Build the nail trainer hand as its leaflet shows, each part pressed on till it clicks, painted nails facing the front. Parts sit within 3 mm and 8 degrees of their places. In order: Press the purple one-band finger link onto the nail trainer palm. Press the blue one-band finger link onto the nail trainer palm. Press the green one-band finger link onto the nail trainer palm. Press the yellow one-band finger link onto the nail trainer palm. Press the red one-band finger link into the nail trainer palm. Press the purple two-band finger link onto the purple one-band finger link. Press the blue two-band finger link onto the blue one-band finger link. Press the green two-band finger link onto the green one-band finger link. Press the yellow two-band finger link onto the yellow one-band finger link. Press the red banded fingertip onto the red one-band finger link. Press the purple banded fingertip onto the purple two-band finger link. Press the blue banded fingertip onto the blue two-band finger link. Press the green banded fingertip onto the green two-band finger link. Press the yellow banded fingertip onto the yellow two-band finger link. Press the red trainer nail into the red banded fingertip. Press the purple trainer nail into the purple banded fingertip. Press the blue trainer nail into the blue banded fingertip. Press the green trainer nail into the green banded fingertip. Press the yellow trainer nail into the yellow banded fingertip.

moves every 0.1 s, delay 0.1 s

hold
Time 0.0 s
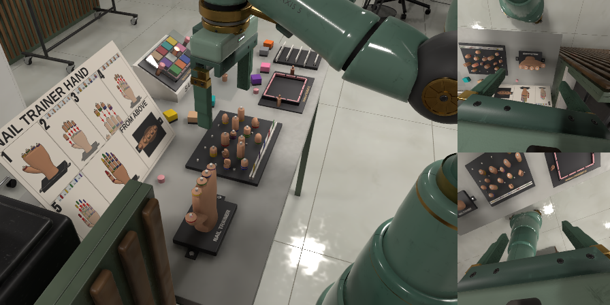C541 R558597458500600499550500587110e622552429 L500585376499600500451500413110e558549337

Re502500505
Re505501513
Re507501517
hold
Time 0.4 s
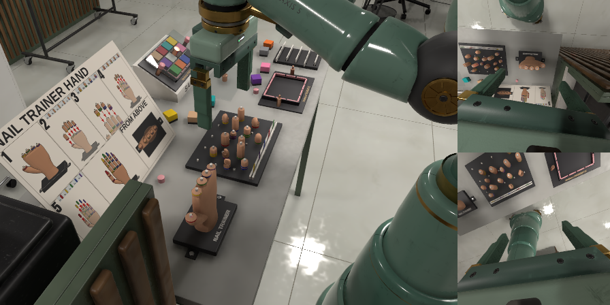C541 R558597458500600500549500587110e624552433 L500586376499600500451500413110e558549337

R501499500
hold
hold
hold
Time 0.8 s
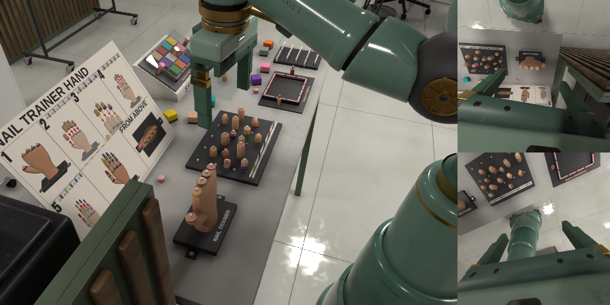C541 R558597458500600499549500587110e624552434 L500586376499600500451500413110e558549337

R500500500
B501497500
B503491500
B505483500
B507474500
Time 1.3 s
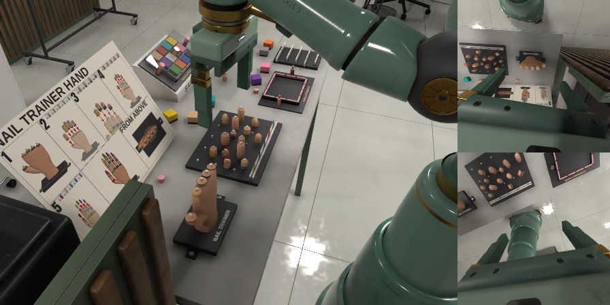C541 R559596461500600500549500587110e625552438 L500586379500600500451500413110e559549340

B510466500
B512459500
B514453500
B516448500
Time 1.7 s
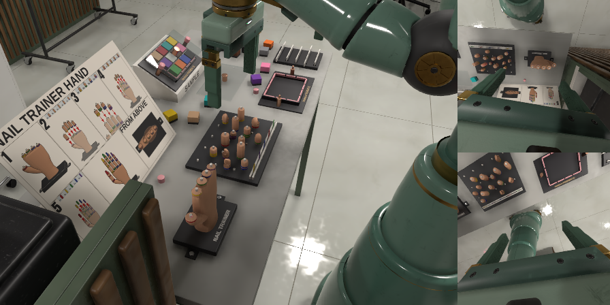C541 R562597476500600500549500587110e629552455 L504586394499600500451500413110e563549358

B517443500
B518440500
B518438500
B518438500
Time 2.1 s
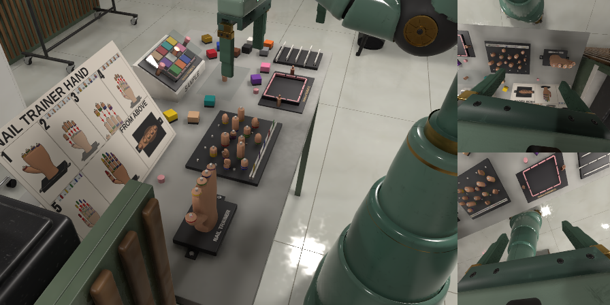C541 R569597505500600499549500587110e635552481 L510586423499600500451500413110e569549384

B518439500
B518440500
B517443500
B515448500
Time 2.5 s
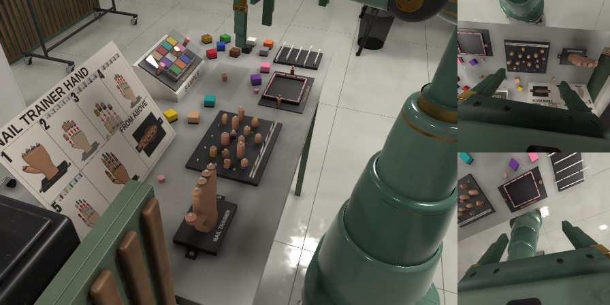C541 R574597528500600499549500587110e641552507 L516586446499600500451499413110e575549410

B514453500
B512460500
B510467500
B507475500
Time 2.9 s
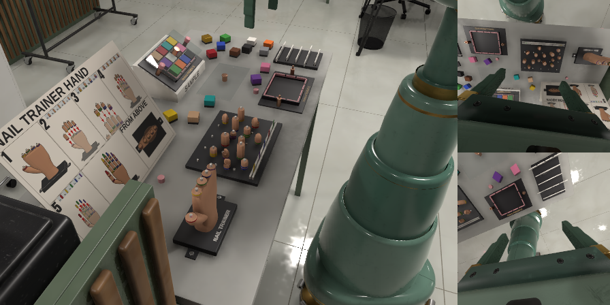C541 R579597549500600499549501587110e645552525 L520585468499600500451499413110e579549428

B505483500
B503491500
hold
hold
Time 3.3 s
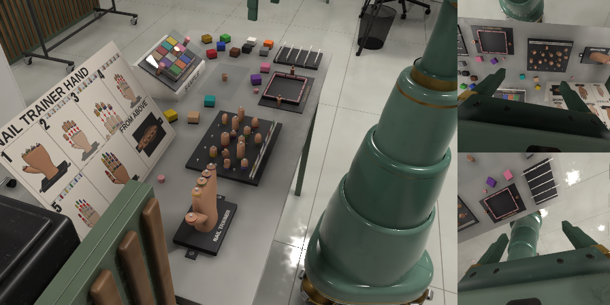C541 R580597554500600499549501587110e646552530 L522585472499600499451499413110e580549432

hold
L501499500
hold
hold
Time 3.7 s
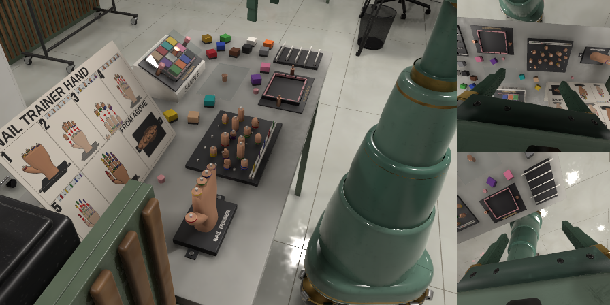C541 R580597554500600499549500587110e646552529 L521585472499600500451500413110e580549432

hold
hold
hold
hold
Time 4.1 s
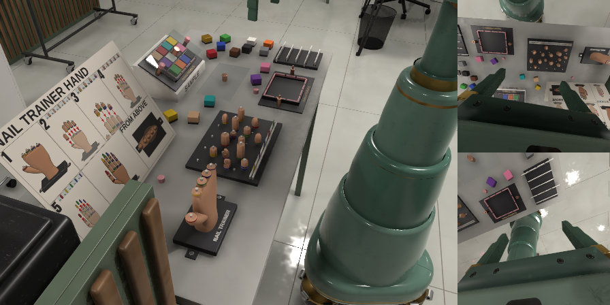C541 R580597553500600499549500587110e646552529 L521585472499600500451500413110e580549432

R500502500 L500502500
R500507500e500507500 L500507500e500507500
R500513500e500515499 L500513500e501515501
R501519500e500520499 L501519500e501520501
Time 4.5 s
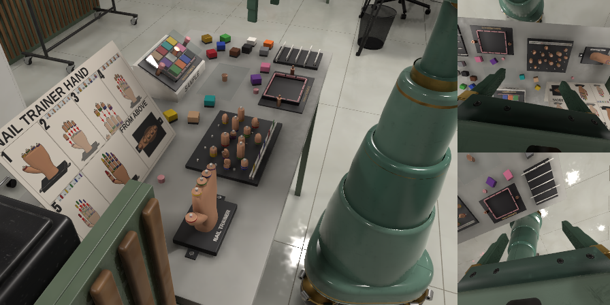C541 R580599554500600499549500587110e646555530 L521588472499600500451499413110e580552432

R500523500e501521501 L500523500e499521498
R500527500e502521503 L500527500e499522496
R500524500e501521502 L500524500e499521498
R501520500e501520500 L501520500e500520499
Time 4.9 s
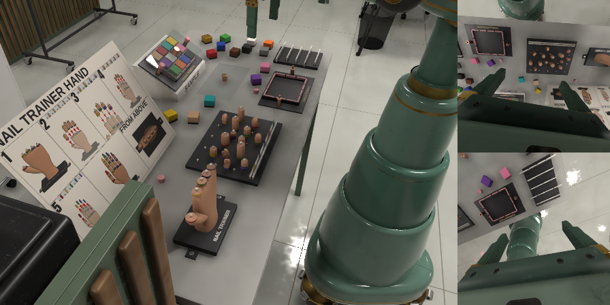C541 R580610554500600499549500587110e646564530 L521598472500600500451499413110e579561431

R501518499e500520499 L501518500e500520500
R500519499e500520500 L501519500e500521500
R500520500e500521500 L500520500e500521501
R500521500e500521500 L500521500e500521501
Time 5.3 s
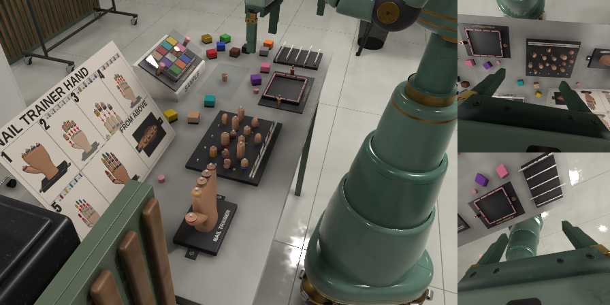C541 R580618553500600499549500587110e646573530 L522607472499600500451499413110e580570431

R500520500e500521500 L500520500e500521501
R500519500e499521499 L500519500e500521501
R501521500e500521500 L500521500e500521500
R500520500e500521500 L500520500e500521500
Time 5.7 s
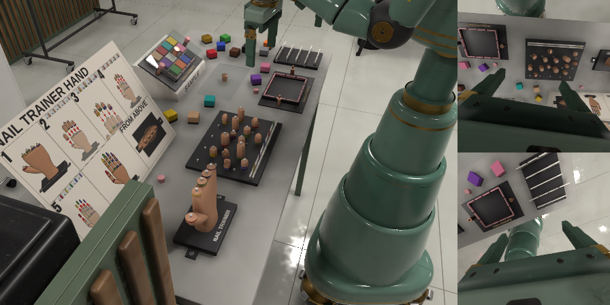C541 R580628553500600499549500587110e646582530 L521617472499600500451500413110e580579431

R500519500e500521500 L500519500e500521501
R500518500e499521499 L500518500e501521502
R500514500e498521497 L501514500e502521505
R500508500e498514497 L501508499e501514504
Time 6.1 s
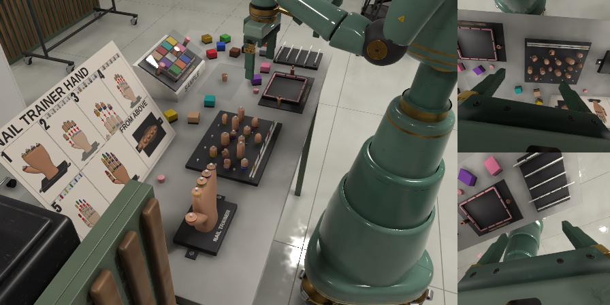C541 R580636554500600499549500587110e646591530 L522625472499600500451500413110e580588432

hold
hold
L500500500
hold
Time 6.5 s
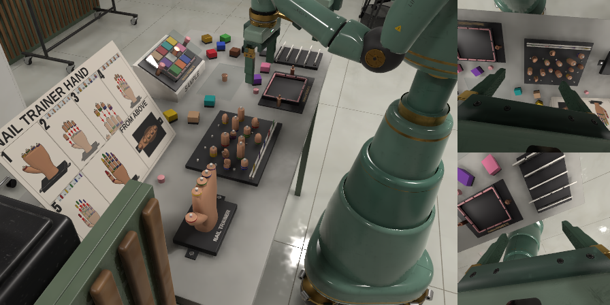C541 R580637554500600499549500587110e646592529 L522625472499600500451500413110e580590433

hold
R501502499 L500502500
R501508499e500508500 L501508500e500508500
R500516500e500517500 L501517499e501517501
